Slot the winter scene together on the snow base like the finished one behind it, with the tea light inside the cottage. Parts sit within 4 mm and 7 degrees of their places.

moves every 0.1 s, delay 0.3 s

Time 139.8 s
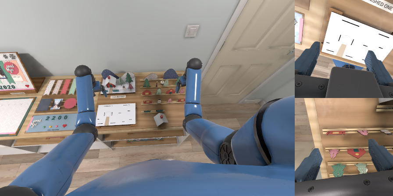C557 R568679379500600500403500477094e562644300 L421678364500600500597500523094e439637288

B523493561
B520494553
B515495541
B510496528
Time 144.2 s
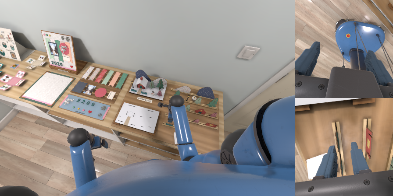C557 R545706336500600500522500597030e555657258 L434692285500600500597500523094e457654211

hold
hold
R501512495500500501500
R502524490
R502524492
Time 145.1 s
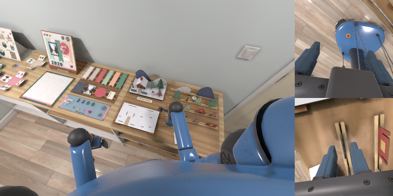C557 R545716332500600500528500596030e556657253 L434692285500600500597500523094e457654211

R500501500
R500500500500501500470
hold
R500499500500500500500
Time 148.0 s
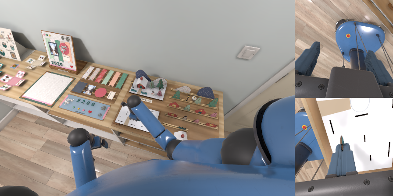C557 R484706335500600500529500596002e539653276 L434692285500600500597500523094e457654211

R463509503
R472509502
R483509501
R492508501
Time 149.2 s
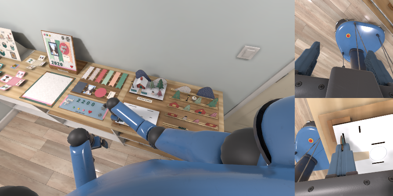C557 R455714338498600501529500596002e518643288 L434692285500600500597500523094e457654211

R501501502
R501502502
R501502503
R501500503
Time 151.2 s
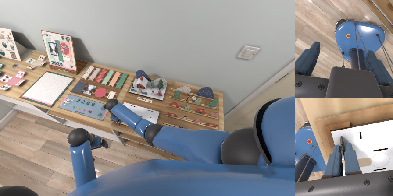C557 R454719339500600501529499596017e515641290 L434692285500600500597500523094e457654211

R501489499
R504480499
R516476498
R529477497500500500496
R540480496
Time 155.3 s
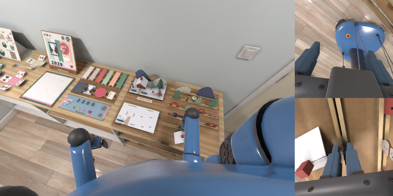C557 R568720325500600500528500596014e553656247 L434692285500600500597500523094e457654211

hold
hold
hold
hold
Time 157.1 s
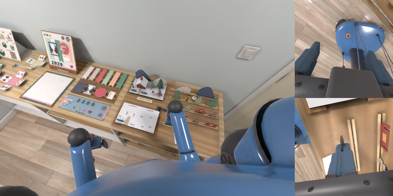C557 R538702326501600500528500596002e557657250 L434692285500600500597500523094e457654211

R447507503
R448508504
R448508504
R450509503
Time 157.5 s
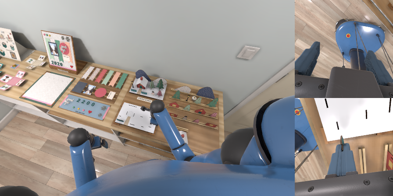C557 R515705328501600500528500596002e554657259 L434692285500600500597500523094e457654211

R454509503
R463510503
R471510502
R482509501
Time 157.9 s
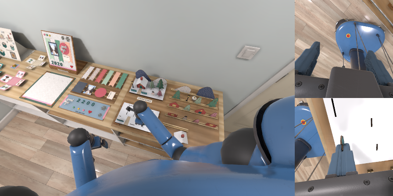C557 R493708329501600500528500596002e545656269 L434692285500600500597500523094e457654211

R491508500
R497505500
hold
hold
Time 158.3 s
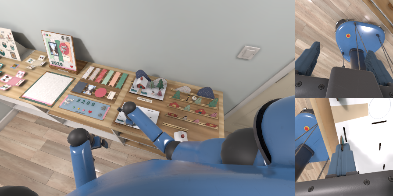C557 R480712329500600500528500596002e537653274 L434692285500600500597500523094e457654211

R497503505500501501500
R494506508501501502500
R495506506
R497505502
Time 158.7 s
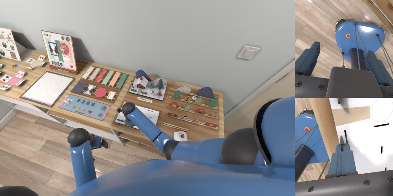C557 R479714329500600500528500596002e537653274 L434692285500600500597500523094e457654211

R499502501
R500501501
R501501502
R501500502
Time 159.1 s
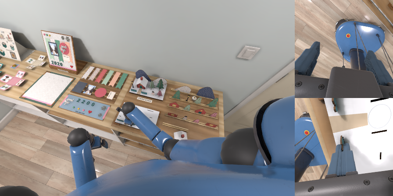C557 R477716332498600501529500596002e536653276 L434692285500600500597500523094e457654211

R501500503
R501500504
R501502502
R500504500501501498500
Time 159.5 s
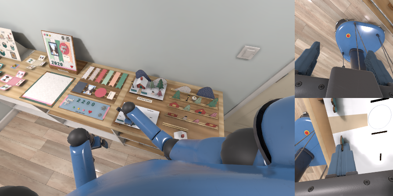C557 R477717332498600500529501596002e535653277 L434692285500600500597500523094e457654211

R500506500
R499506500500500498500
hold
hold
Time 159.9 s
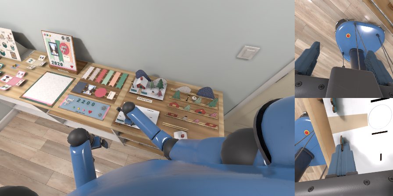C557 R477718332499600500529500596002e535652277 L434692285500600500597500523094e457654212

R500501500500500500516
hold
hold
hold
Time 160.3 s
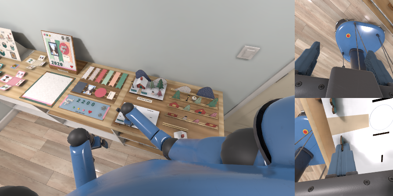C557 R477719332501600500529500596002e534652277 L434692285500600500597500523094e457654211

hold
hold
R501498500
R502488500
R505479499
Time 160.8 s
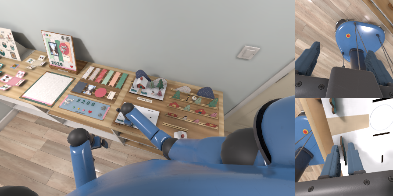C557 R477719332501600500529500596018e534652277 L434692285500600500597500523094e457654211

R518477497
R533481495500500500512
R545485496
R552488498
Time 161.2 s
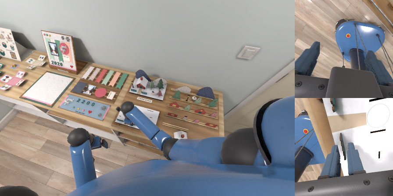C557 R478714332501600500529500596018e535652277 L434692285500600500597500523094e457654211

R554491501
R554493504
R554493507
R554494508
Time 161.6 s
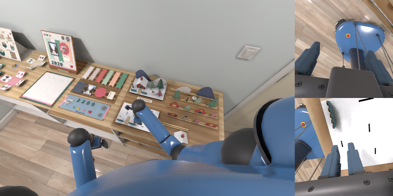C557 R496707331500600500529500596018e546656269 L434692285500600500597500523094e457654211

R553495510
R553495511
R554495512
R554497513
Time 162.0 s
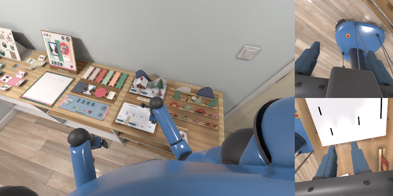C557 R520704333500600500529500596030e553657262 L434692285500600500597500523094e457654211

R553498514
R553498515
R551500514
R548502513
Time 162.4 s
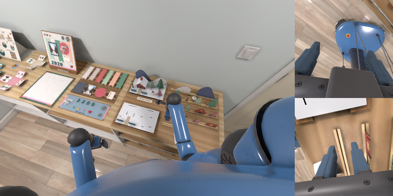C557 R543702339500600500529500596030e554657261 L434692285500600500597500523094e457654211

R541504510
R532506508
R521508505
R511508503
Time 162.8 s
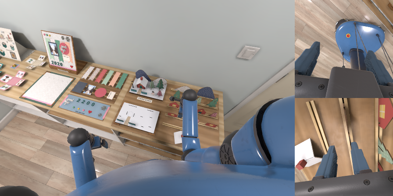C557 R565702344500600500529500596030e556656266 L434692285500600500597500523094e457654211

R504505501
R501502500500500500500
hold
hold
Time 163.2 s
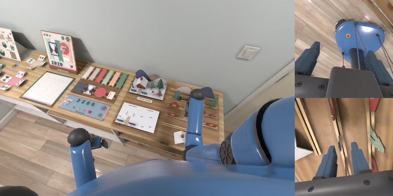C557 R575705347500600500529500596030e558656269 L434692285500600500597500523094e457654211

R500504494
R500510489501499500500
R500518492
R500523497
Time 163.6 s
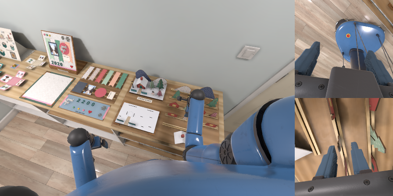C557 R575706347500600500529500596030e558656269 L434692285500600500597500523094e457654211

R500521499
R500515500
R500508500
R500502500
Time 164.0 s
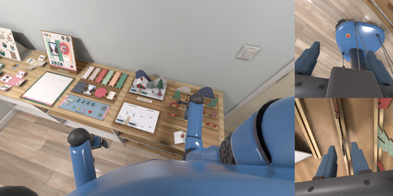C557 R575713344500600501528499596030e557656266 L434692285500600500597500523094e457654211

hold
R500499500500500500470
hold
hold
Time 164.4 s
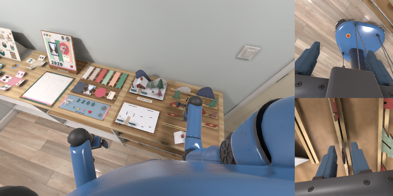C557 R575717344500600500528499596030e557656265 L434692285500600500597500523094e457654211

hold
hold
hold
hold
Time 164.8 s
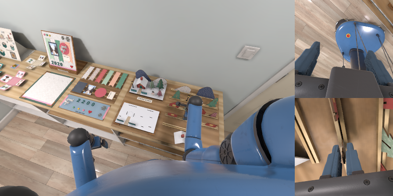C557 R575717344500600500528499596008e557656266 L434692285500600500597500523094e457654211

hold
R500488500
R499476500
R492469498
R482468495
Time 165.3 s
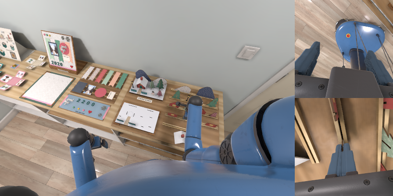C557 R575717344500600500528499596003e557656266 L434692285500600500597500523094e457654211

R469473493
R459481491
R452489489
R448496488
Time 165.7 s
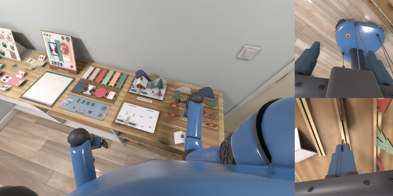C557 R571705343501600501528499596003e556657264 L434692285500600500597500523094e457654211

R447501488
R447504489
R447506489
R447508488
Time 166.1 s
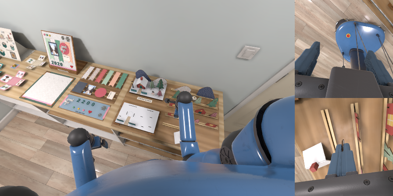C557 R551699338501600501528499596003e555657260 L434692285500600500597500523094e457654211

R447509488
R447509489
R450510490
R454511490
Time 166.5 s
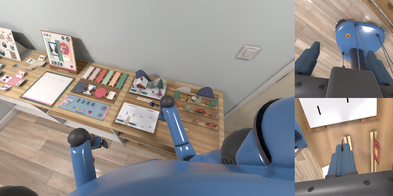C557 R528701333501600501528499596003e554657259 L434692285500600500597500523094e457654211

R461511492
R470511494
R481511496
R491509497
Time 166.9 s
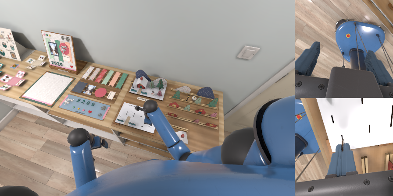C557 R507706328501600501528499596003e551657263 L434692285500600500597500523094e457654211

R496505499
hold
hold
hold
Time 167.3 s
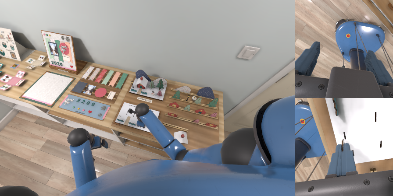C557 R498710326500600501528499596003e549656265 L434692285500600500597500523094e457654211

R498503503500501502500
R496506505500501503500
R497506504500501503500
R498505502
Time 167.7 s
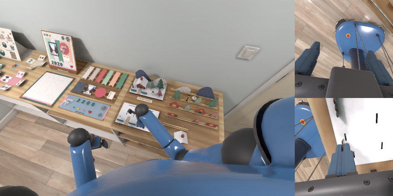C557 R497711326500600501528499596003e549656265 L434692285500600500597500523094e457654211

R500503501500500500500
R500502502
R500503503
R501503504
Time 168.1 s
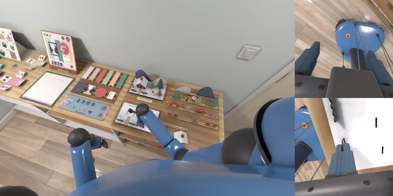C557 R496713328497600500530501596003e548656265 L434692285500600500597500523094e457654211

R501503504
R501501503
R500502502501500498500
R500504500501500497500
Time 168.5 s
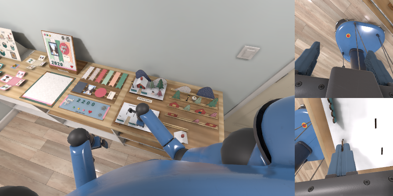C557 R496714328497600500529501596003e548656266 L434692285500600500597500523094e457654211

R499506499
R500506500500500498500
R500503500
R500501500
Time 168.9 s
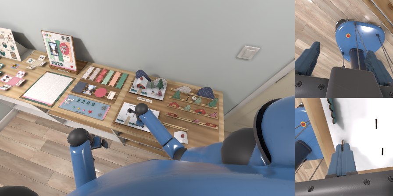C557 R496715328499600500529500596003e547656267 L434692285500600500597500523094e457654211

hold
hold
R500501500500500500516
hold
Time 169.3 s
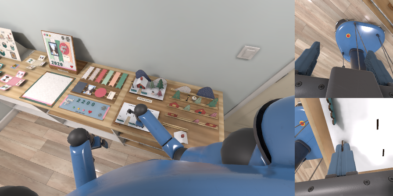C557 R496716328500600500529500596003e547656267 L434692285500600500597500523094e457654212

hold
hold
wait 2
R500498500
R500488500
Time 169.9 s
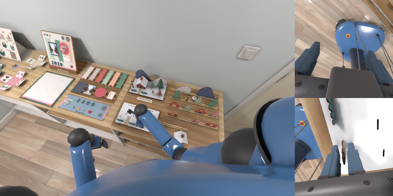C557 R496716328500600500529500596019e547656267 L434692285500600500597500523094e457654211

R501477500
R505470501
R511467503
R523469507
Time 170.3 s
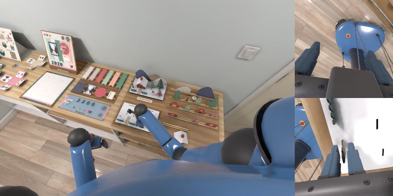C557 R496714328500600500529500596019e547656267 L434692285500600500597500523094e457654211

R534475512499500500512
R542482517
R545487521
R546491523
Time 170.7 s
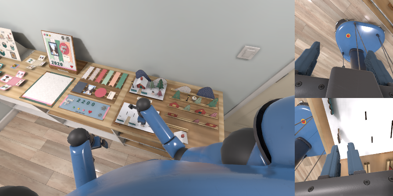C557 R501700330500600500529500596019e548656267 L434692285500600500597500523094e457654211

R546494525
R545496527
R544497529
R544499530
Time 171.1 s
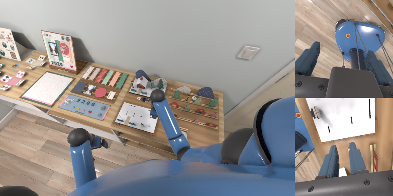C557 R520694338499600499529501596030e550656268 L434692285500600500597500523094e457654211

R543500531
R542500532
R542501533
R542502533
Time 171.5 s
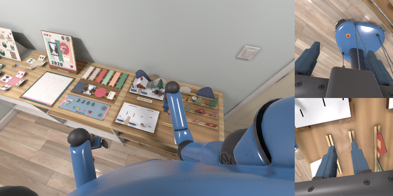C557 R539693351499600499529501596031e552655276 L434692285500600500597500523094e457654211

R541502533
R541502533
R540503532
R538505531501500500500
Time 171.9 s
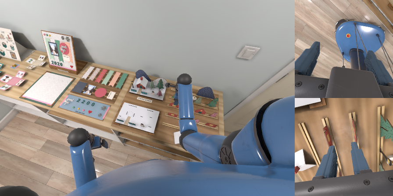C557 R558693365500600499529501596031e556651288 L434692285500600500597500523094e457654211

R536505528
R530506522
R523507517
R514508511
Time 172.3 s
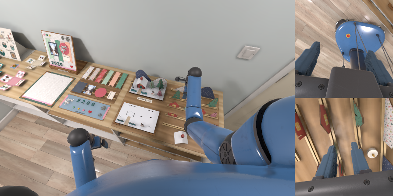C557 R575695379499600499529501596031e563645302 L434692285500600500597500523094e457654211

R507507506
R503504502
hold
R500500500
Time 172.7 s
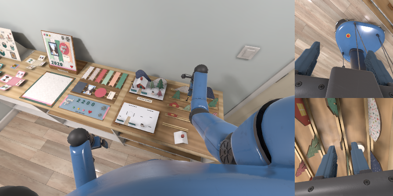C557 R586698387499600499529501596031e568639310 L434692285500600500597500523094e457654211

hold
R499501499
R498504495
R498509491501500499500
R498516492
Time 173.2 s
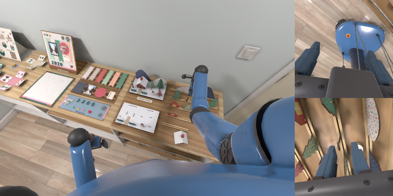C557 R587699388500600499529501596031e568638311 L434692285500600500597500523094e457654211

R499521497
R500519499
R500514500
R500507500
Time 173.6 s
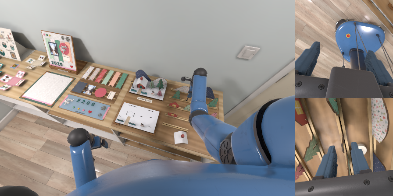C557 R586703385501600500529500596031e567641307 L434692285500600500597500523094e457654211

hold
hold
R500500499500500500470
hold
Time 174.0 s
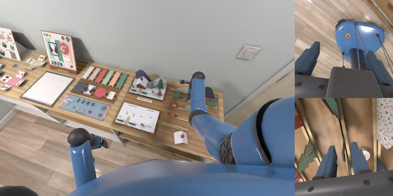C557 R586710385501600500529500596031e567641308 L434692285500600500597500523094e457654211

R500500500
hold
hold
hold
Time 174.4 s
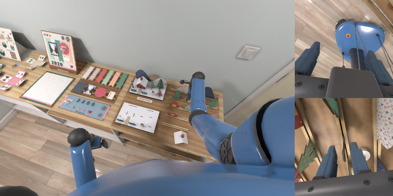C557 R586710385501600500529500596024e567641308 L434692285500600500597500523094e457654211

hold
hold
R500488500
R498476499
R490469497
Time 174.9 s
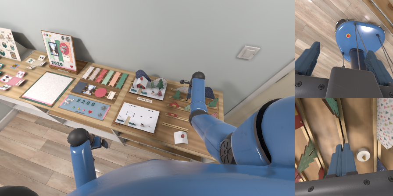C557 R586710385501600500529500596003e567641308 L434692285500600500597500523094e457654211

R480468494
R468470491
R458475488
R452481487
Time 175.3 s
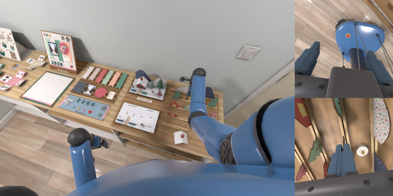C557 R583699384501600501529499596003e566642306 L434692285500600500597500523094e457654211

R450486486
R449490486
R449493486
R449496486
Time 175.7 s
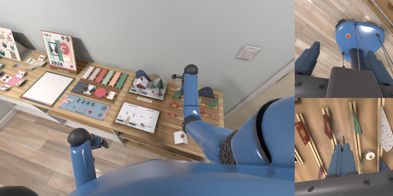C557 R564689379501600501529499596003e559645301 L434692285500600500597500523094e457654211

R449498486
R449500486
R449501486
R449502486
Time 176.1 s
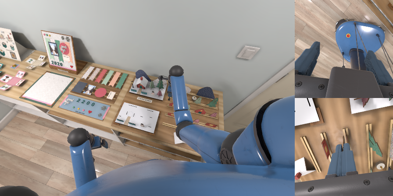C557 R542686372501600500529499596003e551648296 L434692285500600500597500523094e457654211

R449503486
R449505486
R449506486
R450507486
